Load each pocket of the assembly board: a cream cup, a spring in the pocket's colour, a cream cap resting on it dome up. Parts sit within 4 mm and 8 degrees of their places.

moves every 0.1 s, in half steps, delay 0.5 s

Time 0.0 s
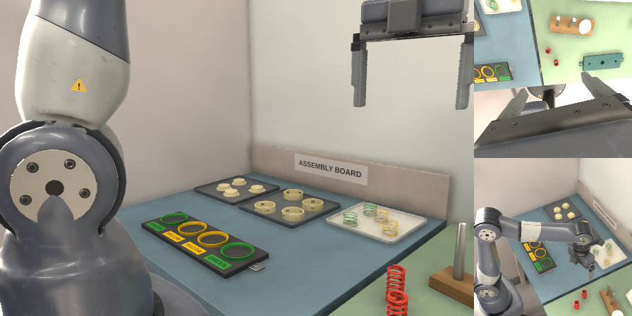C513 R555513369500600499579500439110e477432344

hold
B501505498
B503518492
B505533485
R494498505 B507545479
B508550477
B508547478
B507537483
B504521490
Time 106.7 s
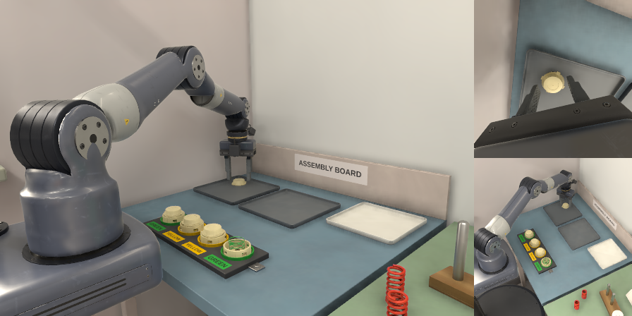C513 R499588544500600500596500473057e468496471

R500498497500500500488
hold
hold
hold
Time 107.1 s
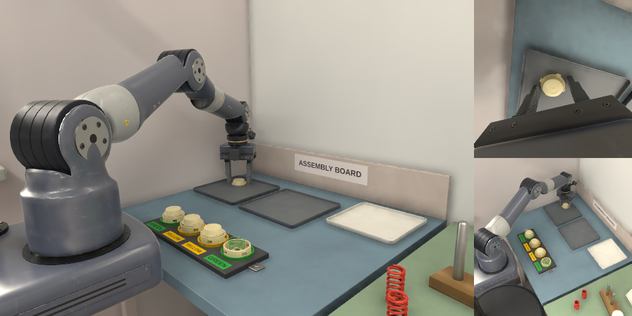C513 R499589543500600500596500473057e468497472

hold
hold
R499476494
R500454484
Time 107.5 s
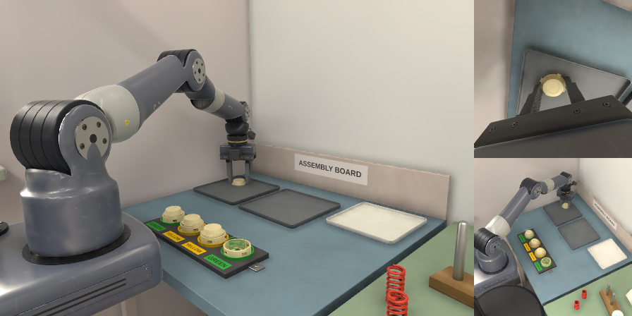C513 R499590543500600500596500473047e468497472

R501450452
R499462415
R499474393
R498484388
R498492385
R498492385
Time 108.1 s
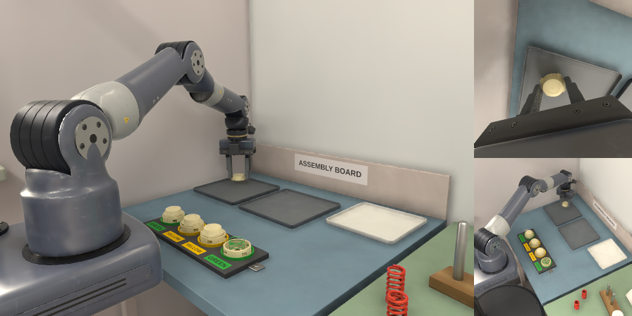C513 R499583539500600500596500473047e468488468

R498492385
R499492383
R499494386
R498494385
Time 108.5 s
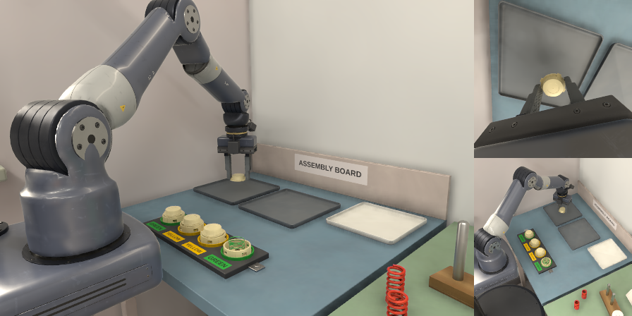C513 R499579516500600501596500473047e467467456

R498492385498502499500
R498492385
R499492386
R499492386
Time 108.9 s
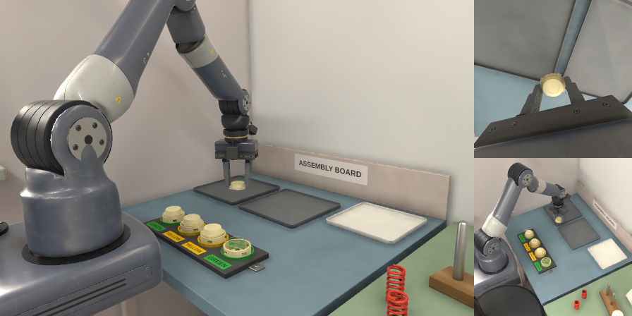C513 R498577491500600501596500473047e468455444

R500494389
R499494386
R499494386
R499494386
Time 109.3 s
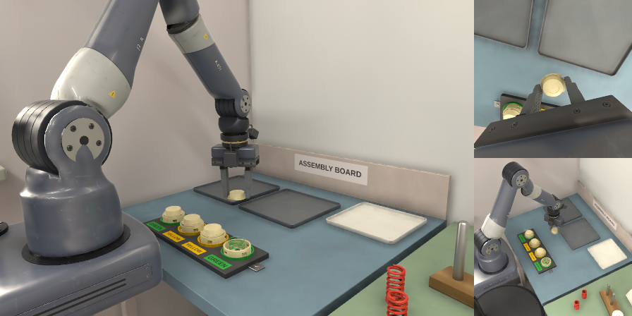C513 R498576467500600500596500472047e467446431

R498498391
R499502399
R499508428
R501512457
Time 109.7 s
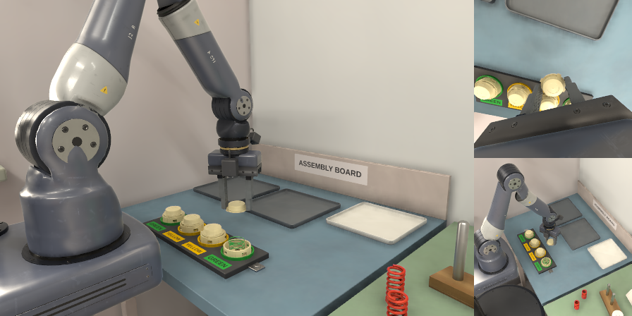C513 R498575442500600501596500472047e467441418

R501510483
R501506493
hold
hold
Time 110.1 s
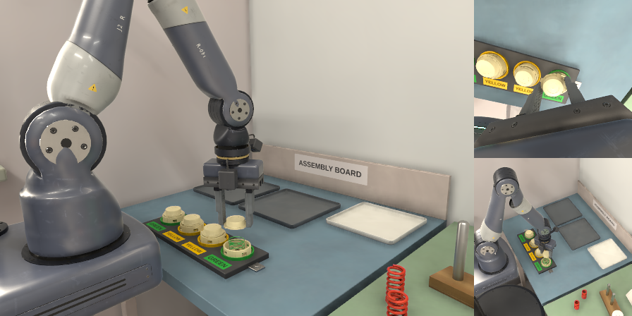C513 R497575422500600501596500472047e468438408

hold
hold
R500500500
R499502502
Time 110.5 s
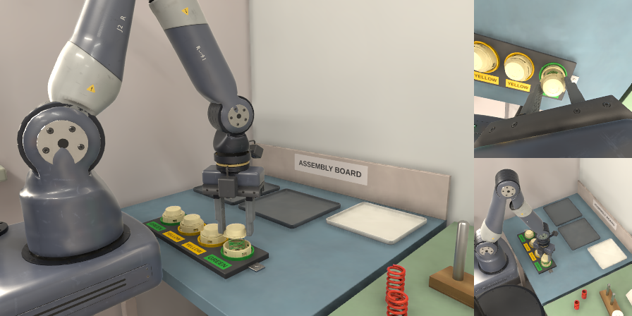C513 R497577420500600500596500472047e470439407

hold
R500500500
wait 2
R500508500
R500516497
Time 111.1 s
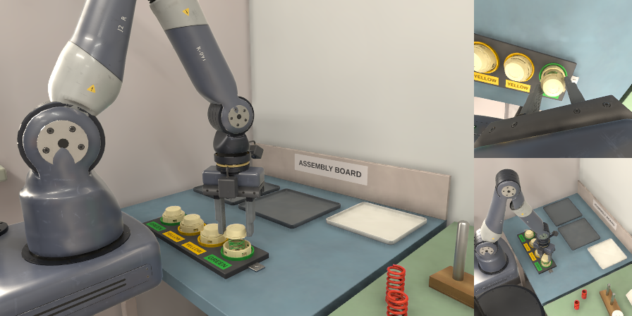C513 R497577420500600500596500472047e470439408

R500522497
R501520498
R500516500
R500510500
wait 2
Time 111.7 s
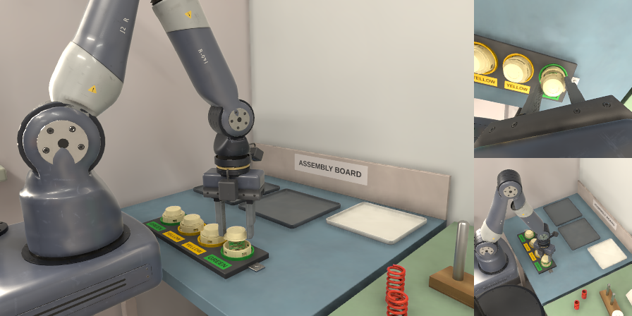C513 R497579420500600500596500472047e473441409

hold
R498500499500500500510
hold
hold
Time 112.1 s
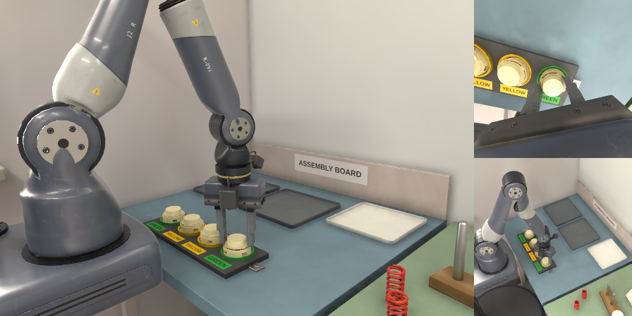C513 R497583420500600500596500472047e476443410

hold
R500488500
R500470500
R498446499
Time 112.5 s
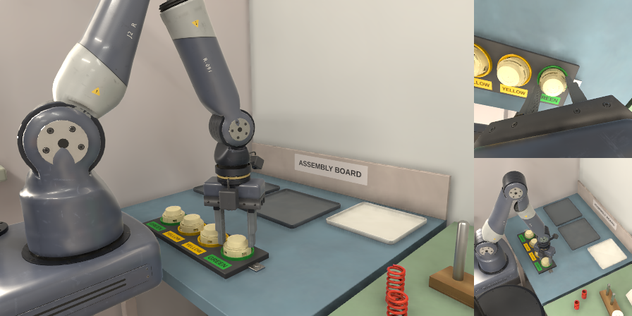C513 R497583420500600500596500472057e476443410

R498420499
R498408499
R500412500
R500428500
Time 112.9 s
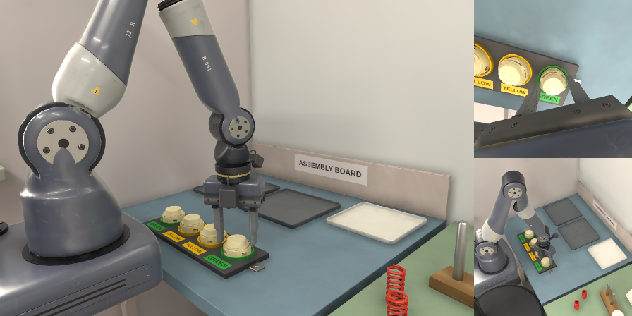C513 R497580420500600500596500472057e473441409

R500454500
R501478498
R501492498
hold
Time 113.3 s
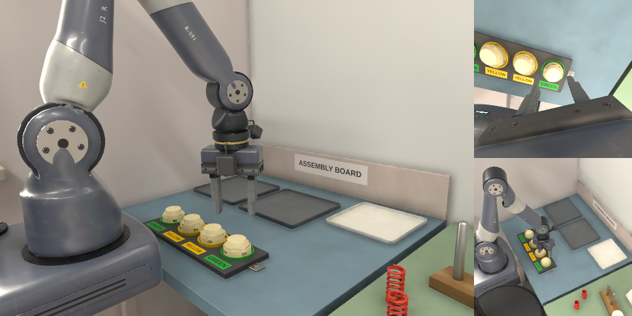C513 R497562420500600500596500472057e454433400

hold
hold
hold
hold
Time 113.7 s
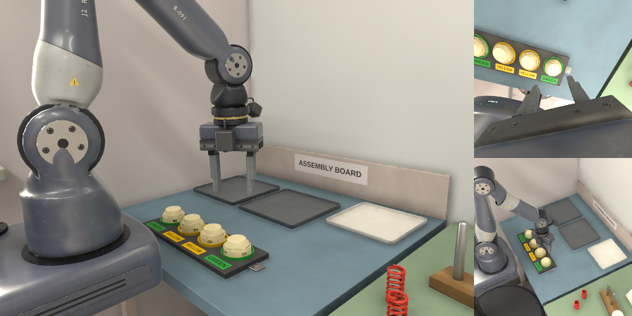C513 R497555420500600500596500472057e448431397

hold
hold
hold
hold
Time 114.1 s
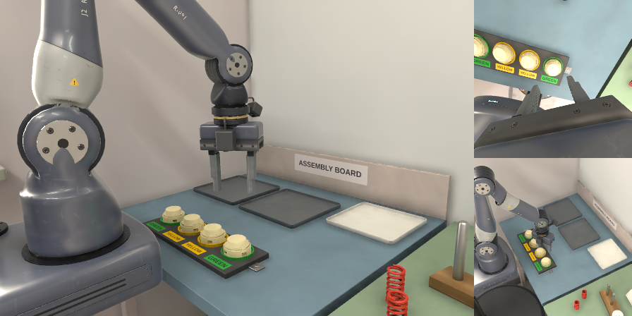C513 R497555420500600500596500472057e448431398

hold
hold
hold
hold
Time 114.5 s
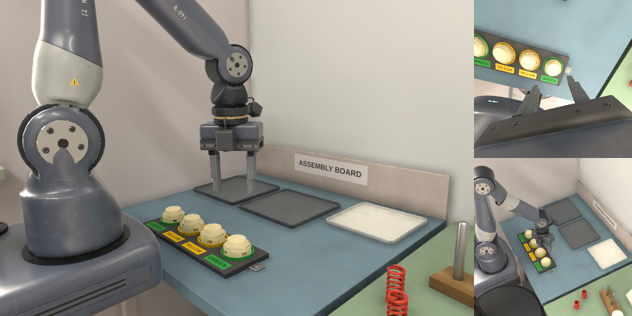C513 R497555420500600500596500472057e448431398

done
